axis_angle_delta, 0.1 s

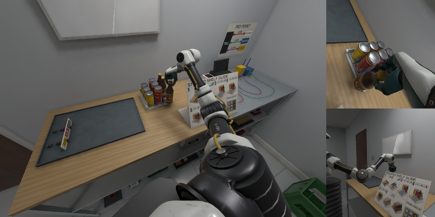R 530 -518 206, 5 -4 -100, 94 34 3, 13, tips 15 28 124, 15 65 125, 7 45 63, -10 43 56, -22 42 51. Base. Head -40 43. Camera 69 -60 602, 54 -47 -70, -64 -77 2

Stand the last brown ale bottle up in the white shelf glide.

position: 2.2 -0.6 -0.6; rotation: 0.58 0.81 -0.05 0.8; gripper: 0.0; thumb: 0.1 1.8 -0.6; index: 0.3 -1.8 -0.6; ring: 0.0 0.0 0.0; little: 0.0 0.0 0.0
base: 0.0 0.0 0.0
head: 0.1 0.0
